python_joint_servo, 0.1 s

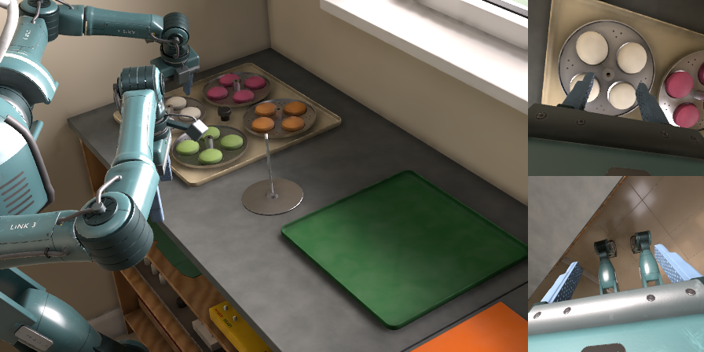R joints 100 16 -78 107 -77 101 -87, 352 -1 994, 0 0 -100, 0 -100 0, 110. L joints 60 98 -75 89 -103 84 120, 276 662 831, -19 28 -94, 81 58 1, 64. Torso joints 309. Base. Camera 631 -1206 1824, -7 83 -55, 100 2 -9
right.servo_j([1.743, 0.276, -1.365, 1.859, -1.336, 1.762, -1.518])
right.gripper.move(0.110)
left.servo_j([1.040, 1.712, -1.301, 1.554, -1.803, 1.474, 2.094])
left.gripper.move(0.064)
torso.move(0.309)
base.move(0.000, 0.000, 0.000)

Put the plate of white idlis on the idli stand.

left.servo_j([1.039, 1.710, -1.300, 1.552, -1.804, 1.476, 2.094])
base.move(-0.001, -0.001, 0.012)
